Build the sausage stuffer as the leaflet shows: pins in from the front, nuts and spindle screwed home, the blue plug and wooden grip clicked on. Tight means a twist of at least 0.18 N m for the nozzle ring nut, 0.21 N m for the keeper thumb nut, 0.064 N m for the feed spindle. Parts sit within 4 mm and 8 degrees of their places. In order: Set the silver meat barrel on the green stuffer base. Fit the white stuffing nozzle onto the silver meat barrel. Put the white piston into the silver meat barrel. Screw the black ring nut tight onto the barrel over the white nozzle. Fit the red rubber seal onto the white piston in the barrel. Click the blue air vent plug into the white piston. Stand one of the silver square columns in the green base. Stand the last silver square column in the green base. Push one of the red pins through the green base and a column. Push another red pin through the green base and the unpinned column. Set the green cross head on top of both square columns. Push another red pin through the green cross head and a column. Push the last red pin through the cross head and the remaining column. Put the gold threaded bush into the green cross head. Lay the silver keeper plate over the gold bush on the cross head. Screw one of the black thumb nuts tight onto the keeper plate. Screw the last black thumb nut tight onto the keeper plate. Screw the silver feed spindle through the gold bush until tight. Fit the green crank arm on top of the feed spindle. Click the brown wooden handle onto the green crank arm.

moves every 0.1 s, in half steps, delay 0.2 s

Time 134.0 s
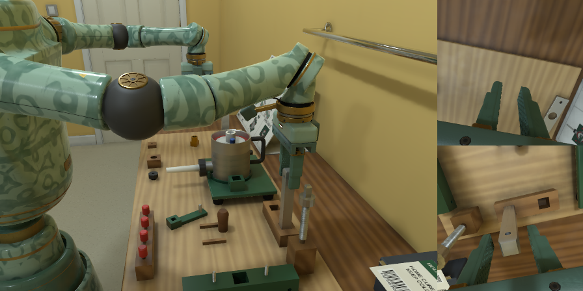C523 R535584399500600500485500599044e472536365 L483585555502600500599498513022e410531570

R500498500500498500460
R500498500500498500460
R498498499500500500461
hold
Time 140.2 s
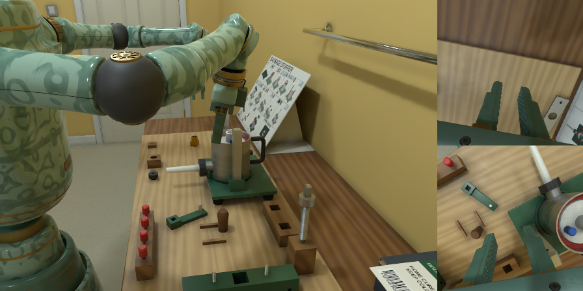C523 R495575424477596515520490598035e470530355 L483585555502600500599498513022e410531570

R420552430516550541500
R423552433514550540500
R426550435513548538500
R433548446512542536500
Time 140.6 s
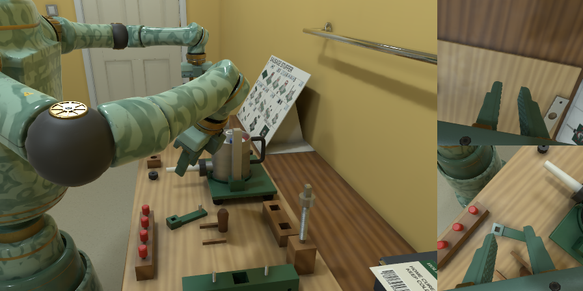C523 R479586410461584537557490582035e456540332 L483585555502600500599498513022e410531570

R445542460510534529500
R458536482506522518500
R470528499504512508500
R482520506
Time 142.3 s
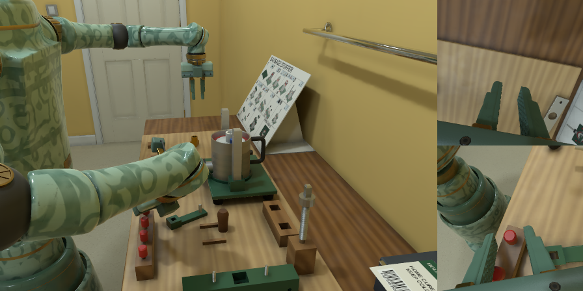C523 R460605408456571555578500563035e442549322 L483585555502600500599498513022e410531570

R500500500500500500465
hold
hold
hold
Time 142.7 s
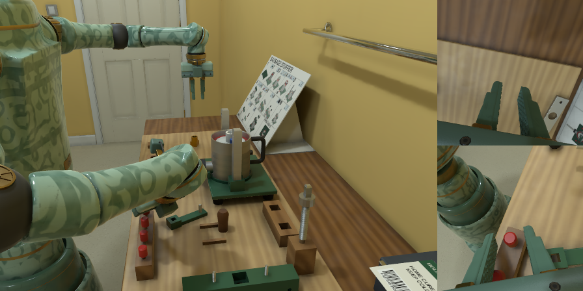C523 R460606408456571555578500563015e442549322 L483585555502600500599498513022e410531570

R498496499
R498486499
R500476500
R500472500
R500470500
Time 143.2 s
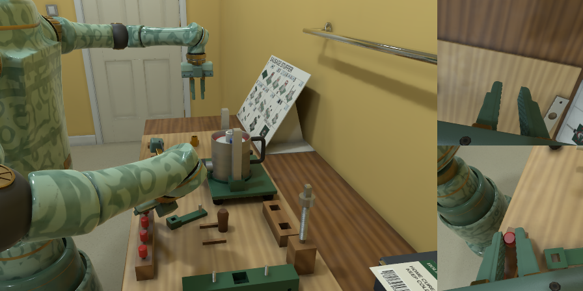C523 R460604408456571555578500563015e442548322 L483585555502600500599498513022e410531570

R500470500
R497470500
R497470500
R500468500
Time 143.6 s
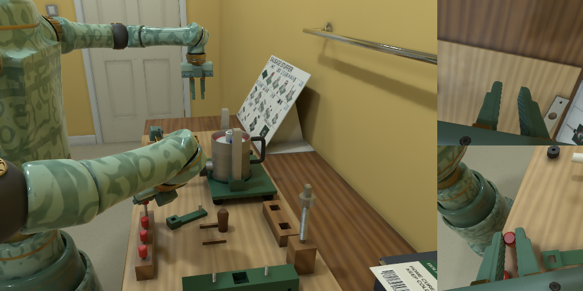C523 R460597408456571555578500563015e442545321 L483585555502600500599498513022e410531570

R500474500
R498484499
hold
R499496502
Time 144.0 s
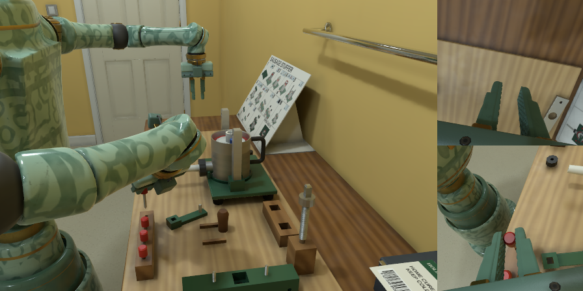C523 R460592408456571555578500563015e442543320 L483585555502600500599498513022e410531570

hold
hold
R504502514498494490500
R508504532493488477500
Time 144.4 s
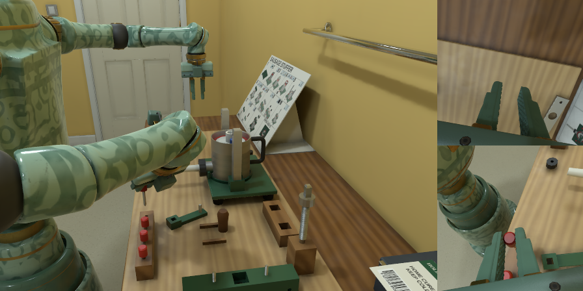C523 R460591408456571555578500563015e442543320 L483585555502600500599498513022e410531570

R513506557486478460500
R520506578480472445500
R526504588478468438500
R529502591478468436500
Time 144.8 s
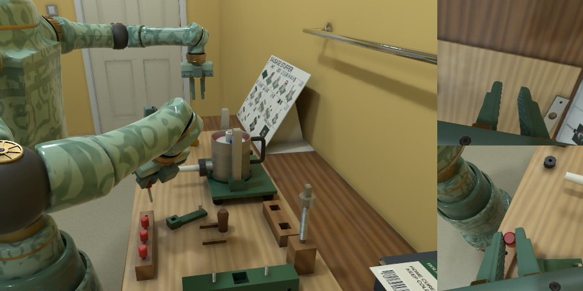C523 R462592417466583544568489572015e452544330 L483585555502600500599498513022e410531570

R530502594479468434500
R528500595479466434500
R530498594476466434500
R531494595476466434500e532486642
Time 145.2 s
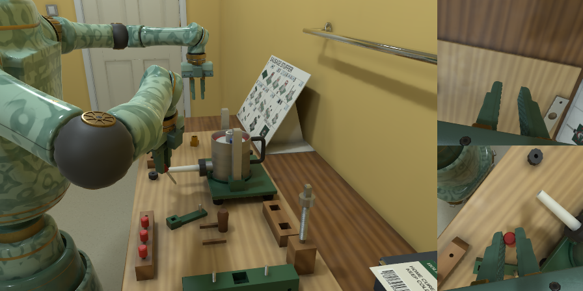C523 R469593437502597524540478589015e468542356 L483585555502600500599498513022e410531570

R532494598477466433500
R530494596479468434500
R525498590479470440500
R521508579483472448500
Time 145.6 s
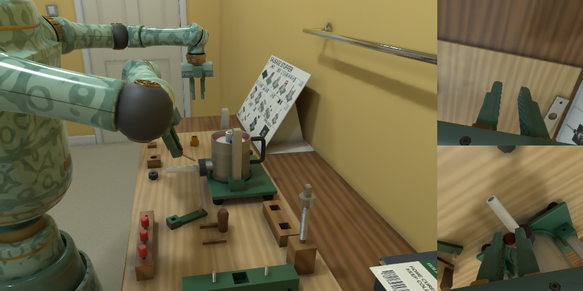C523 R475593455538592512510483598015e472540378 L483585555502600500599498513022e410531570

R515528558487478462500
R509546536492486475500
R509558518
R511560506498498496500
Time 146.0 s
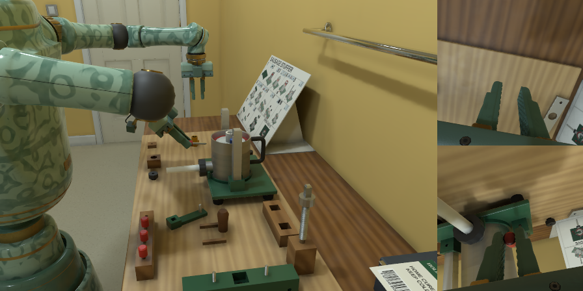C523 R480597473568572512486498599015e468543402 L483585555502600500599498513022e410531570

R517544501
R524524502
R524510502
R517502501
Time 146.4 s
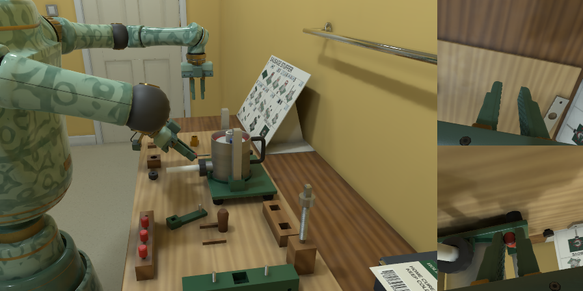C523 R484607475571570512484500599015e466548403 L483585555502600500599498513022e410531570

R508498499
hold
hold
R503498500500500500504
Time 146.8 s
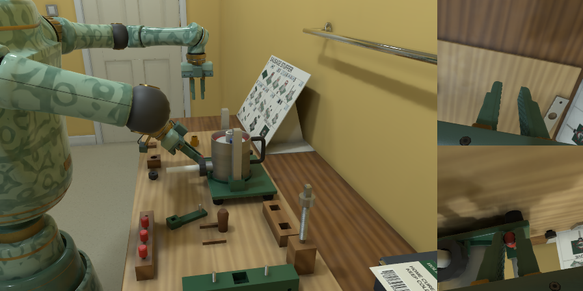C523 R487608475571570512484500599015e466548403 L483585555502600500599498513022e410531570

R507498501e503492503
R509500502e503492503
R509500502
R512498502
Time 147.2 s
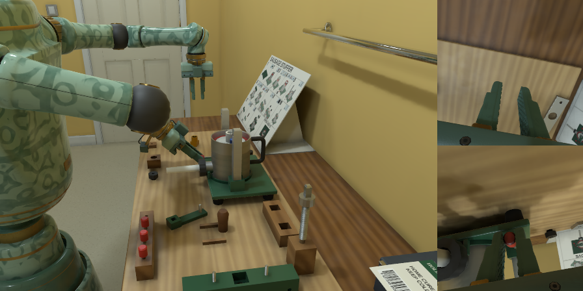C523 R488608476571570512484500599015e467547403 L483585555502600500599498513022e410531570

R514498501
R516498503
R516498503
R516498503
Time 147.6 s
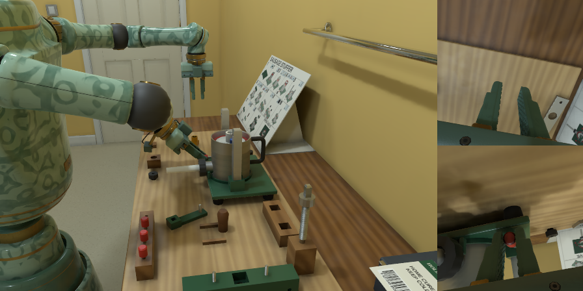C523 R491608476571570512484500599015e467547403 L483585555502600500599498513022e410531570

R516500503
R517500501
R516498503
R516498503
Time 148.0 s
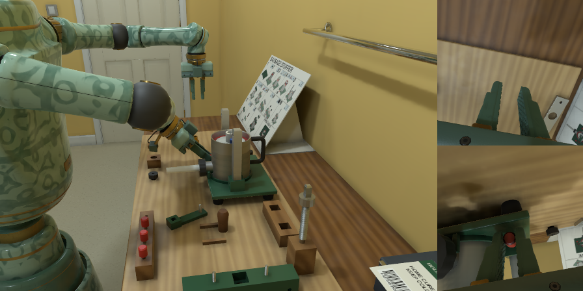C523 R495608477571570512484500599015e467546403 L483585555502600500599498513022e410531570

R516498503
hold
R503498500
hold
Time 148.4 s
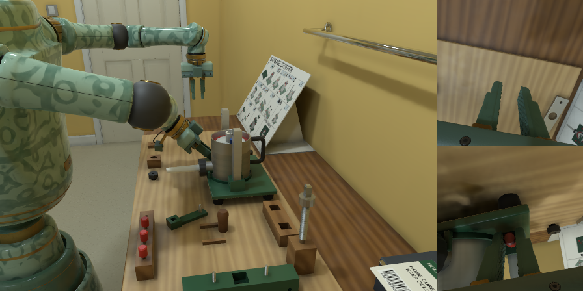C523 R498608477571570512484500599015e467546403 L483585555502600500599498513022e410531570

hold
R500500500501500498510
hold
hold
hold
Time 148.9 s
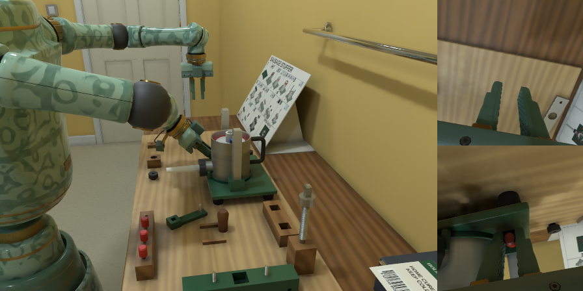C523 R499608477571569512484499599025e467546403 L483585555502600500599498513022e410531570

R496498499
R490490497
R483480496e503486500
R471468495e506480499
